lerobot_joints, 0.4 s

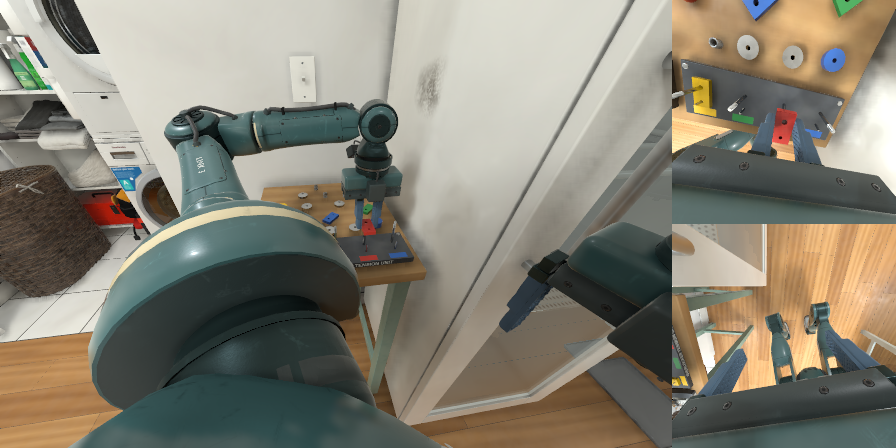R joints 111 5 -77 105 -66 98 -76, 283 56 167, 0 0 -100, 0 -100 0, 110. L joints 40 102 -29 123 104 -95 100, 303 419 86, 0 0 -100, 96 -29 0, 25. Torso joints 255. Base. Head 65 36. Camera 67 79 378, 34 73 -59, 90 -43 0
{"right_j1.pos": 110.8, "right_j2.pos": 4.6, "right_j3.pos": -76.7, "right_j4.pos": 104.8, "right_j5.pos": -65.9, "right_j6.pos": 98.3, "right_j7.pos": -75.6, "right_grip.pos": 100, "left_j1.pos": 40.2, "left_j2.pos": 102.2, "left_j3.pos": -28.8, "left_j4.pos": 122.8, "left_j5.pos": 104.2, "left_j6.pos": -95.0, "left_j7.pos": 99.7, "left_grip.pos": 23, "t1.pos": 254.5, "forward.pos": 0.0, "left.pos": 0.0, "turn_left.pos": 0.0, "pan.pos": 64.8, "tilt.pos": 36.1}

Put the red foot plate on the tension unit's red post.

{"right_j1.pos": 110.8, "right_j2.pos": 4.6, "right_j3.pos": -76.7, "right_j4.pos": 104.8, "right_j5.pos": -65.9, "right_j6.pos": 98.3, "right_j7.pos": -75.6, "right_grip.pos": 100, "left_j1.pos": 39.5, "left_j2.pos": 103.0, "left_j3.pos": -31.7, "left_j4.pos": 123.7, "left_j5.pos": 102.8, "left_j6.pos": -91.5, "left_j7.pos": 99.5, "left_grip.pos": 16, "t1.pos": 254.5, "forward.pos": -0.2, "left.pos": 0.1, "turn_left.pos": 0.0, "pan.pos": 64.7, "tilt.pos": 36.1}
